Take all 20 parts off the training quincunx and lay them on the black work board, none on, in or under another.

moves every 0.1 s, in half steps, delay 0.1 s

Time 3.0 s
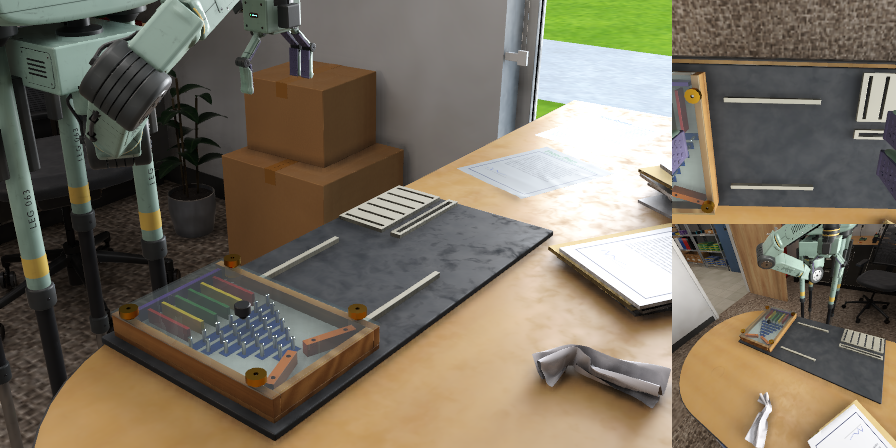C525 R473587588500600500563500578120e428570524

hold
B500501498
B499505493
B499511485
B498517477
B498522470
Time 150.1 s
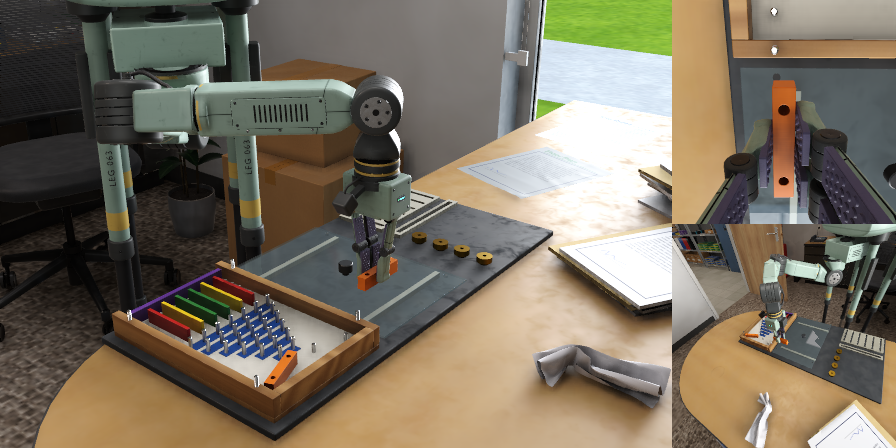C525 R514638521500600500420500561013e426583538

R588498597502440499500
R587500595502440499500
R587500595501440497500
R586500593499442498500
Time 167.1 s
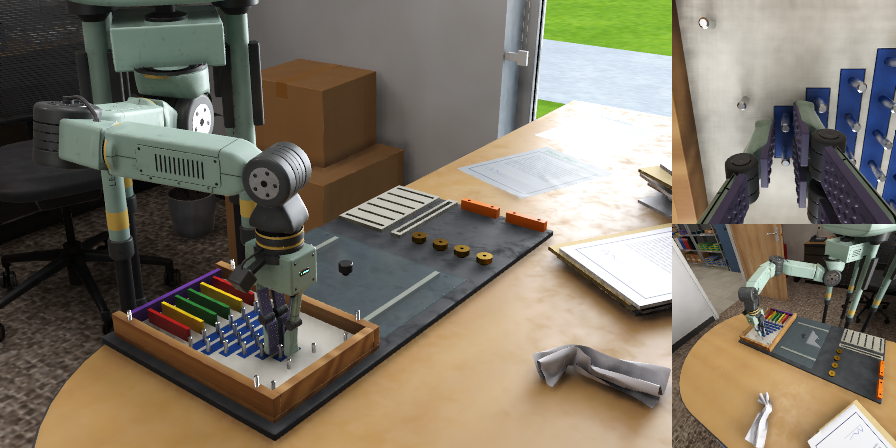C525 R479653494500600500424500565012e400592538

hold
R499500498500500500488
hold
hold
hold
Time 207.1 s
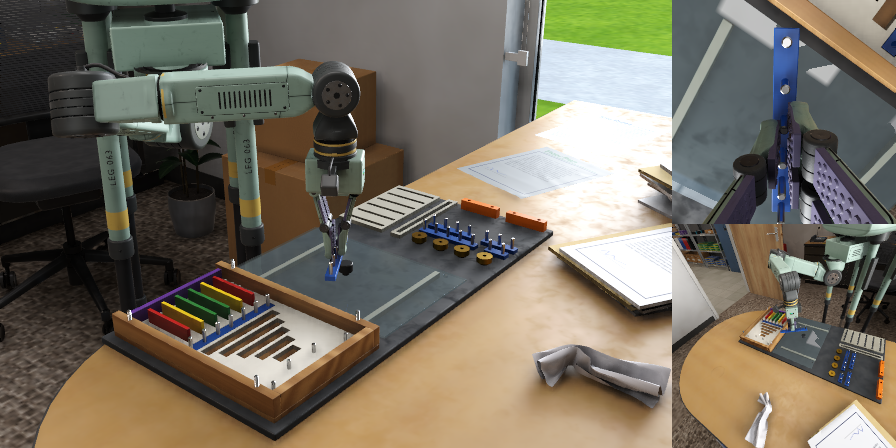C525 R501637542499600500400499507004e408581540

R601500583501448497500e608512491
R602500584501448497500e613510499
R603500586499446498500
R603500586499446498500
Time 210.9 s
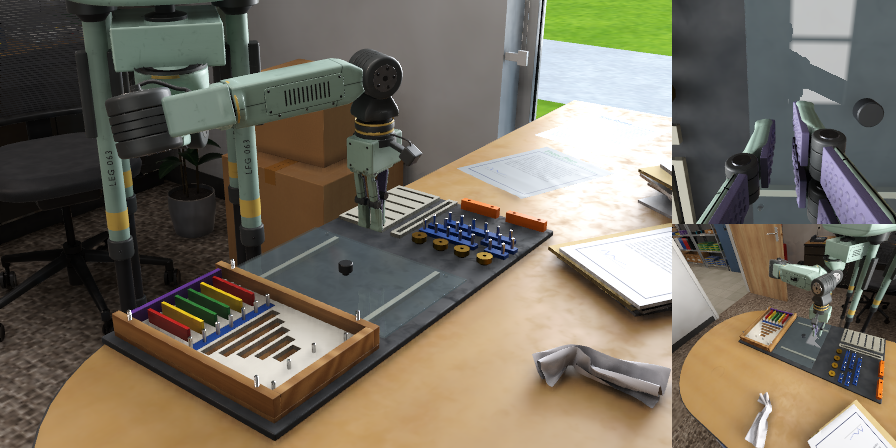C525 R511639566501600500436501423012e426587536

R386500439499502503500e376522514
R385500437
R385500437
R385502437e379494551
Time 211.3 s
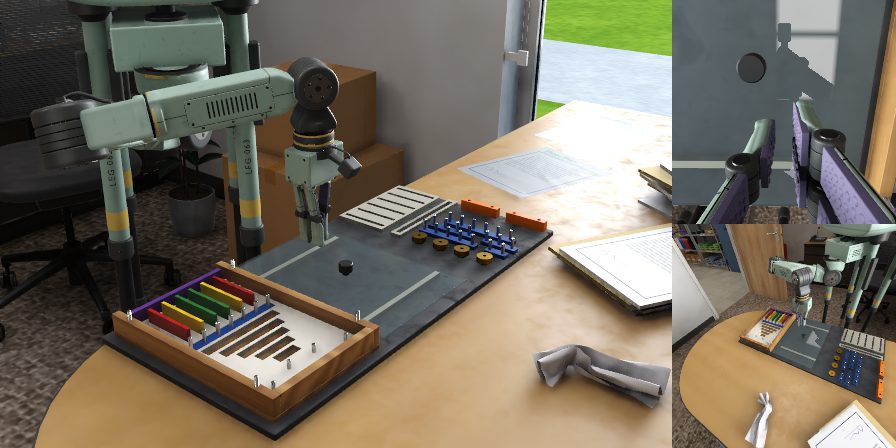C525 R487639553501600500436500424012e398592539

R396504445e396488556
R406506450
R426512460
R449518472
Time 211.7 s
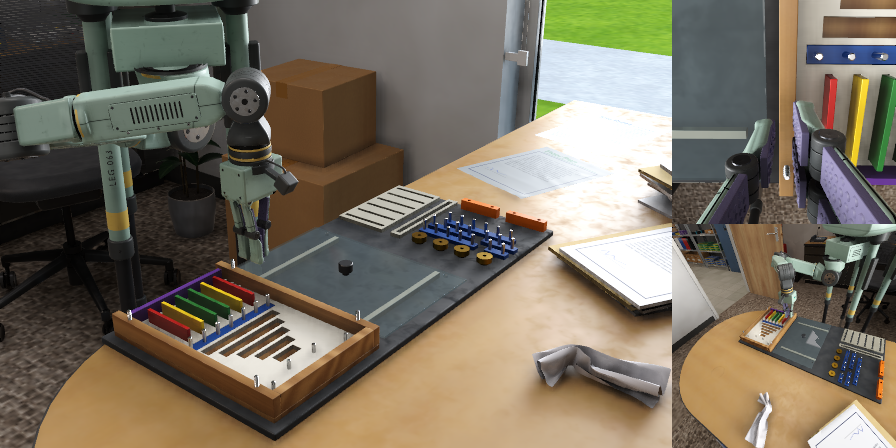C525 R464640540500600500435500424012e375593549

R475514485
hold
R500500500
hold
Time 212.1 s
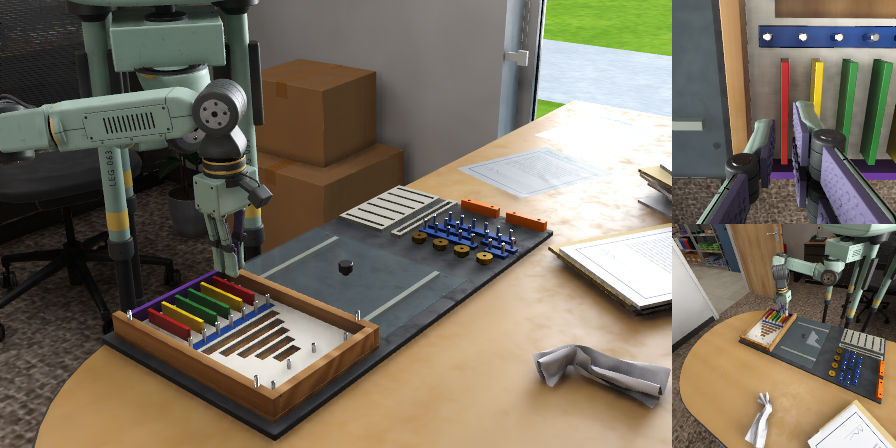C525 R457643536500600500436500424012e369596553

hold
hold
R502516499
R500534500
R500540500
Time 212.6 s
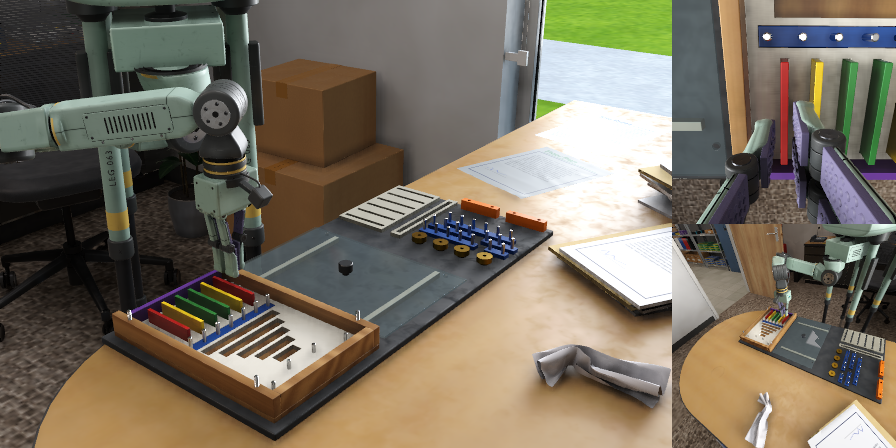C525 R457644536500600500436500424012e369596553

R500534500
R501528502
R500522500
R500510500
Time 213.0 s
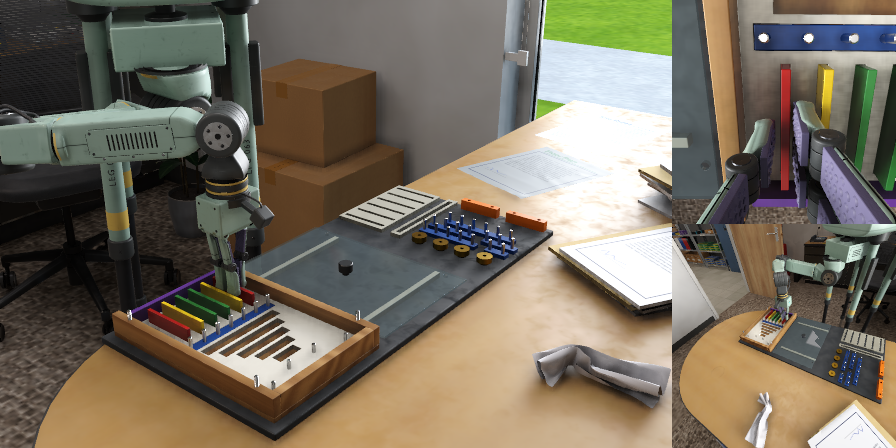C525 R457651536500600500436500424012e369600552

R500502500
hold
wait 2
R500500500500500500488
hold
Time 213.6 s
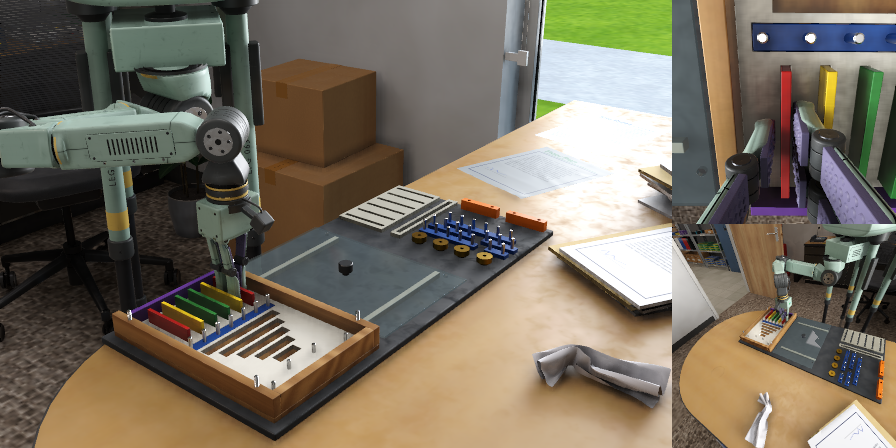C525 R457653536500600500436500424012e369600552

hold
hold
hold
hold
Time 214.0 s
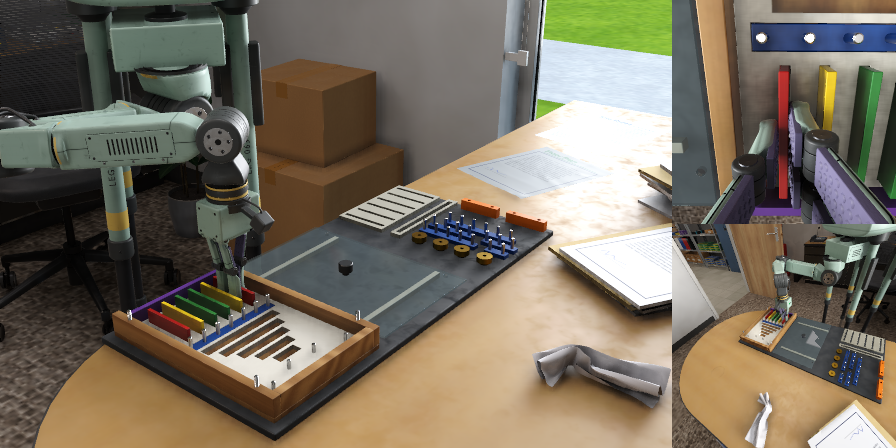C525 R457653536500600500435500424005e369600552

hold
hold
hold
R500492500
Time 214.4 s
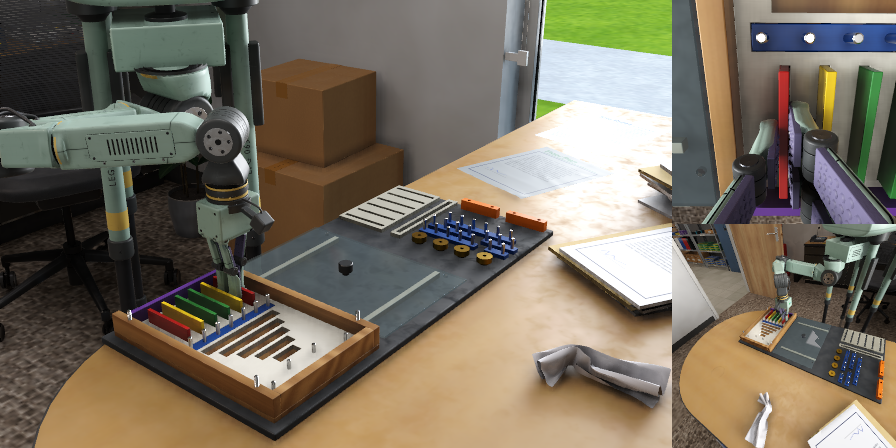C525 R457653536500600500435499424005e369600552

R500482500
R500468500
R500458500
R500450500
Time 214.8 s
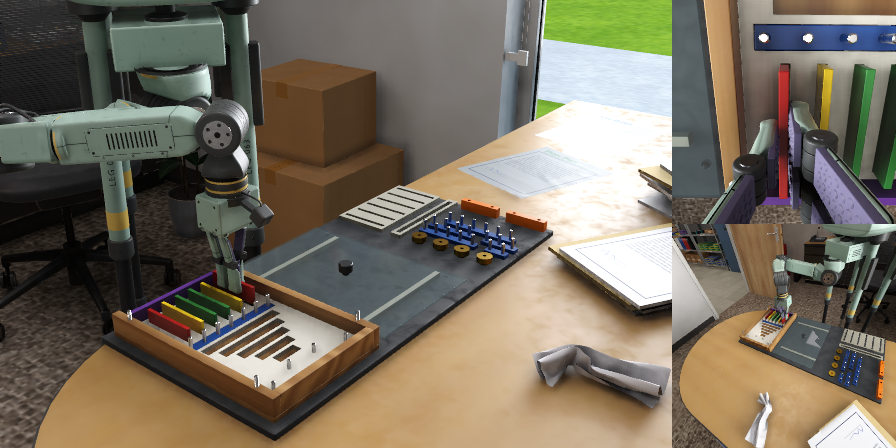C525 R457649536500600500436500424005e369598552

R501448502
R500464500
hold
hold
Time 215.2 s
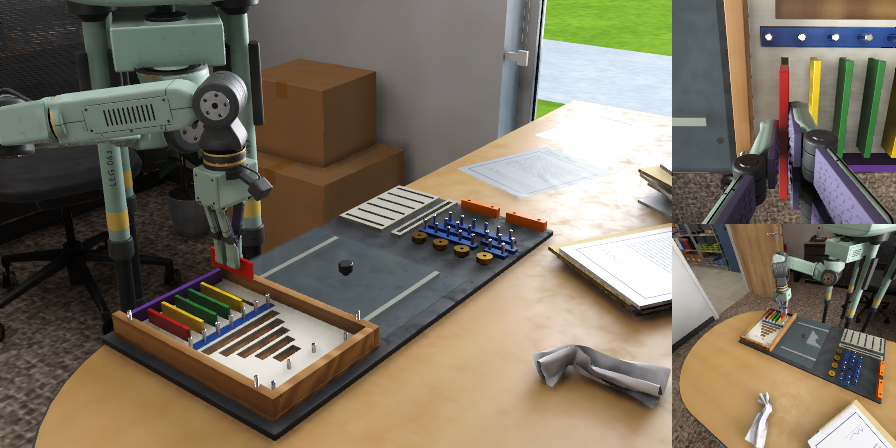C525 R457639536500600500435500424005e370593553

hold
hold
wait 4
R521494509
R548490519
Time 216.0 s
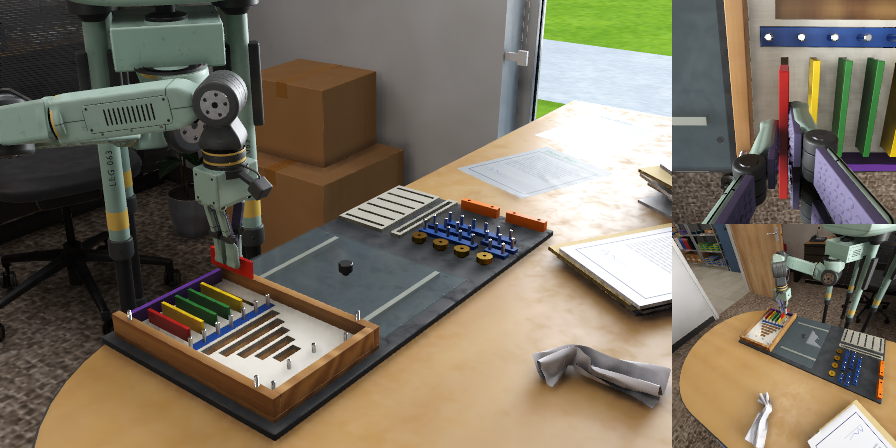C525 R457639536500600500436500424005e370593553

R578490527
R597496532e584482454
R607498537e597484453
R614500541
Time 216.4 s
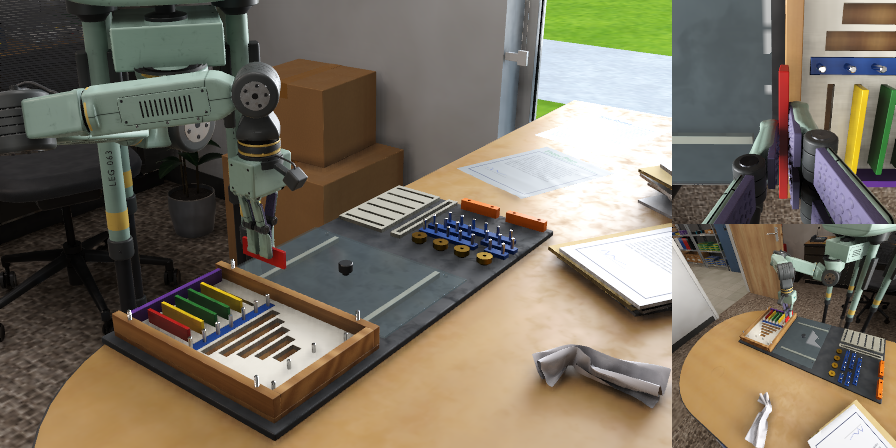C525 R472638541499600500436499424005e383589546

R615500540
R618500540
R618500540
R616500541
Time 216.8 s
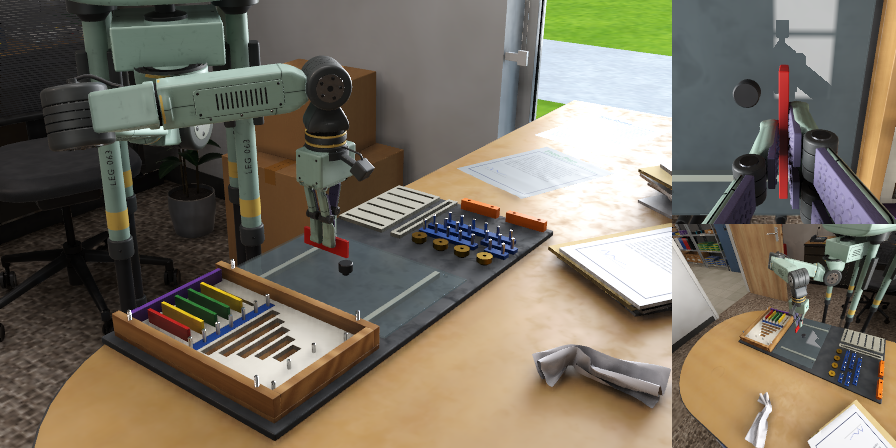C525 R497638550499600500436499424005e409585538

R614498541
R615500540
R618502540e616506514
R613506539
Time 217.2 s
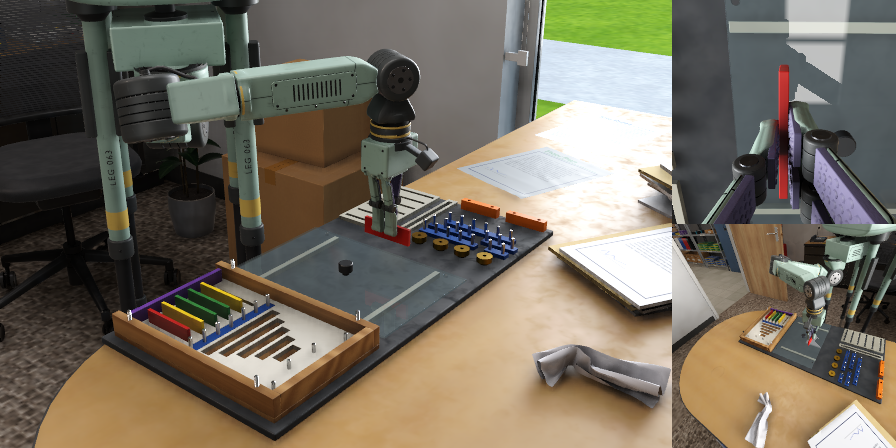C525 R522638560499600500436499424005e435582539

R606524536
R589544530
R554562517
R519566505
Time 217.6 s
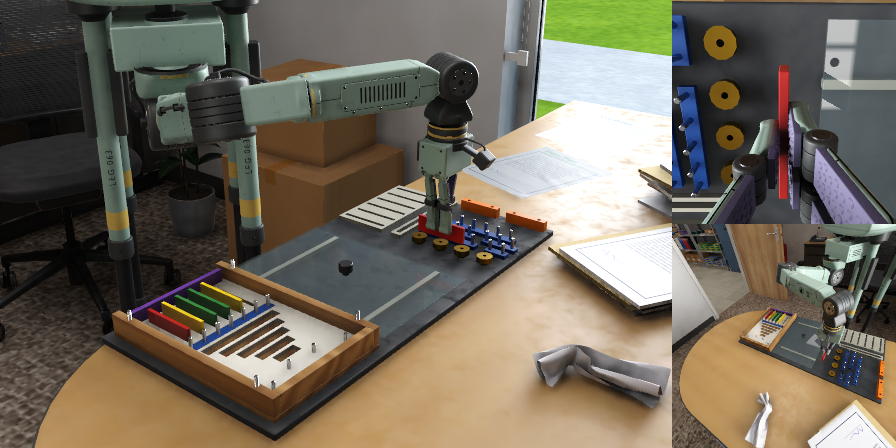C525 R545643568499600500436499424005e458586544

R502554499
R498536497
R499518498
hold
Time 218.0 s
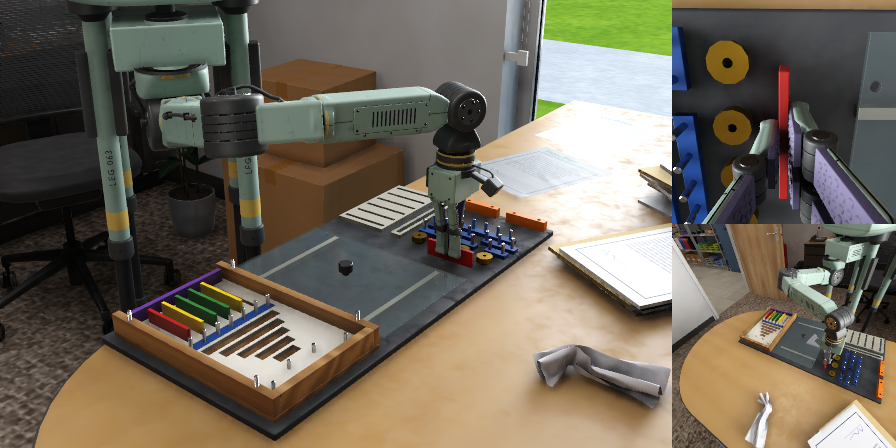C525 R547654569500600500436500424005e460591543

hold
R499500498500500500514
R499500498500500500506
R500500500
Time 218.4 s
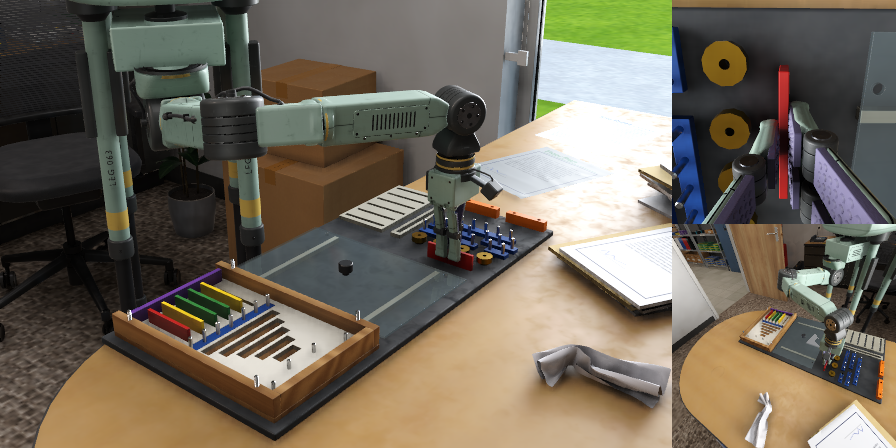C525 R547655569500600500436500424006e460591543

hold
R500496500
R500472500
R494444497
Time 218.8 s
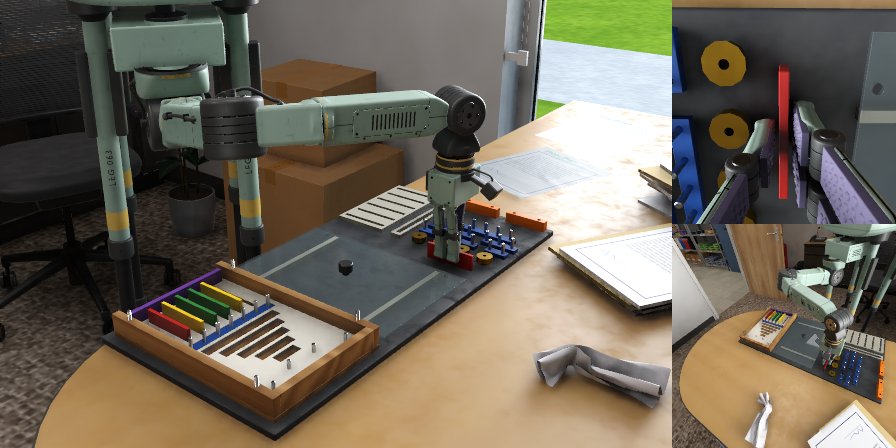C525 R547655569500600500436500424012e460591543

R461430485
R425436470
R395458459
R382484455
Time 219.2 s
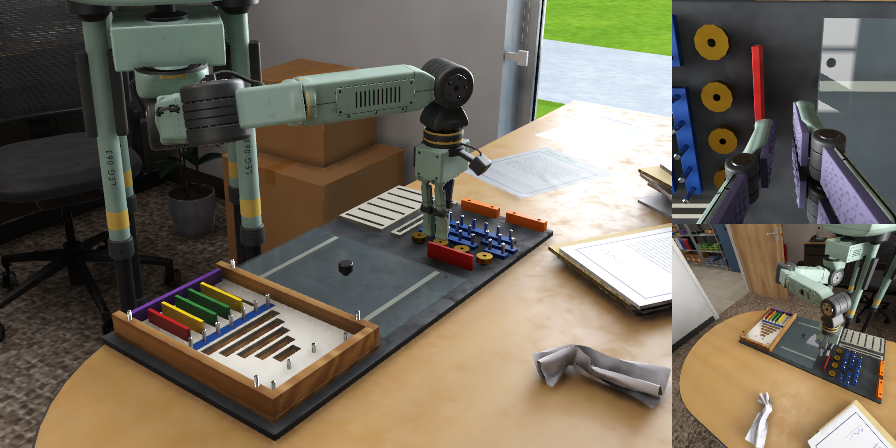C525 R539642565500600499435500424012e451584542

R376498454e372506479
R372500451e367512487
R375502452
R374502450
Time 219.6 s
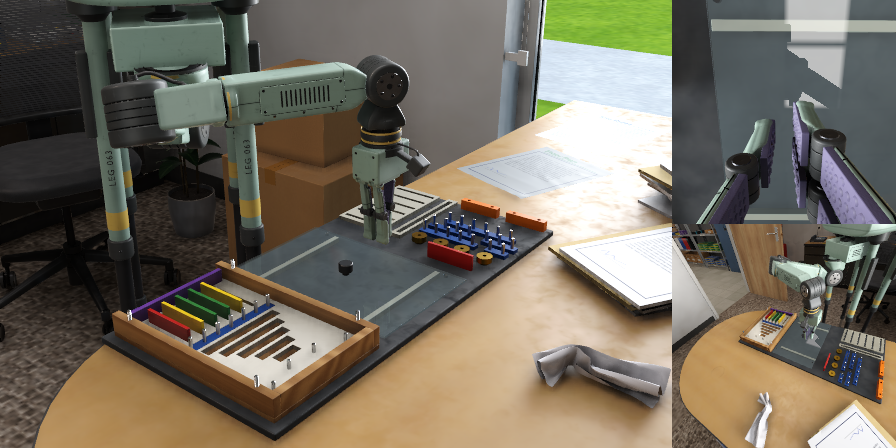C525 R513639555501600499436500424012e424584537

R372502451
R372502451
R372502451
R373500453e383528545
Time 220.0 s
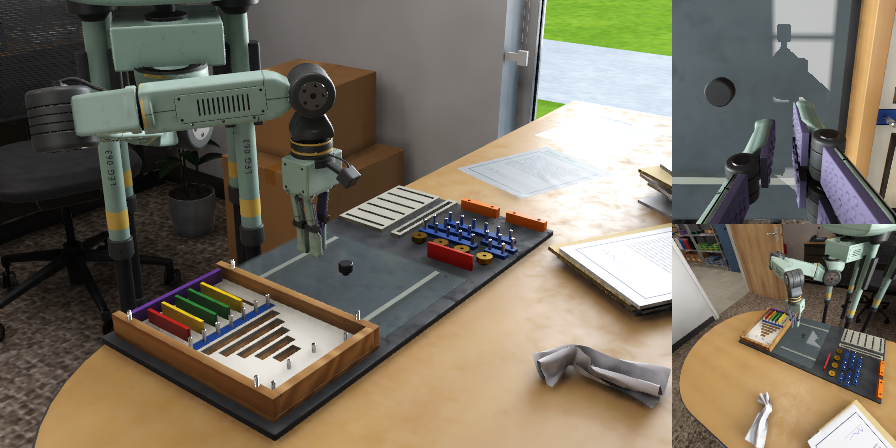C525 R486640544501600500435500424012e396587541

R382502455
R393506458
R416514467
R441520478
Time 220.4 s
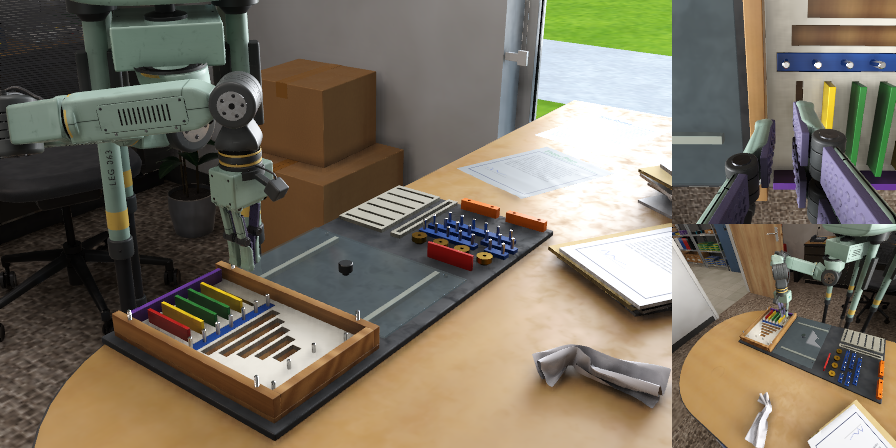C525 R461640534501600500435500424012e372592551

R470516488
R490506494
hold
hold
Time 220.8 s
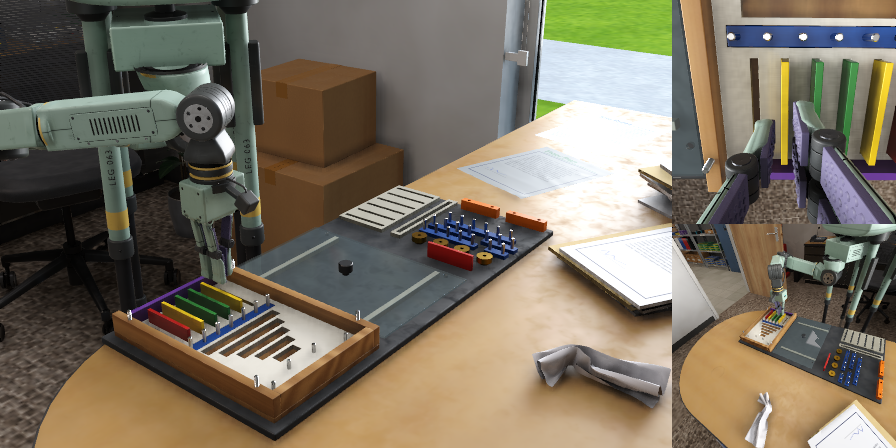C525 R453643531500600500436500423012e367595555

R500516500
R500532500
R500540500
R500536500
